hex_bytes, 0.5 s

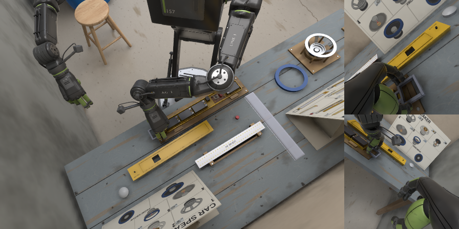R -425 795 403, 1 100 0, 50 0 -87, 42, tips 15 18 124, 23 75 125, 6 75 125, -10 41 66, -21 39 60. L -139 920 295, 1 100 1, -49 0 87, 46, tips 15 -16 124, 24 -77 125, 6 -77 125, -10 -43 56, -22 -42 51. Base. Camera 951, -8 93 37, 100 8 0

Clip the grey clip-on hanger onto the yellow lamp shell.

8008008008008008009008008008008008008008008008008008008008008008007FD8038478007FC7E4AE77FE7B27CC80682A7F380981D7F4800800800800800800800800800
